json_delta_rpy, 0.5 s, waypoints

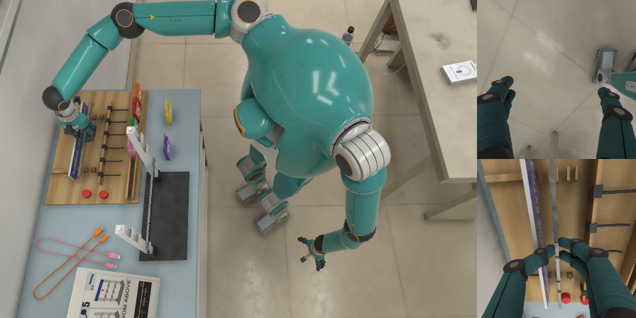R 595 -363 848, 4 -2 -100, -86 50 -5, 2, tips 0 -9 144, 12 10 147, -12 10 146. L 30 364 351, 0 0 -100, 2 -100 0, 126, tips 0 75 145, 12 -74 147, -12 -74 147. Base. Camera 452 364 1916, -23 -33 -92, -85 53 3

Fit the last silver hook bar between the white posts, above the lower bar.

{"right": {"position": {"x": -0.3, "y": 1.0, "z": 15.1}, "rotation": {"roll": 0.9, "pitch": 1.3, "yaw": 0.1}, "grip": 0.00, "thumb": {"thumb_x": 0.0, "thumb_y": 15.0, "thumb_z": -8.0}, "index": {"index_x": 0.0, "index_y": -15.0, "index_z": -7.0}, "middle": {"middle_x": 0.0, "middle_y": -14.0, "middle_z": -7.0}}, "left": {"position": {"x": 0.0, "y": 0.0, "z": -0.1}}, "base": {"forward": -0.1, "left": 0.1, "turn_left": 0.0}}
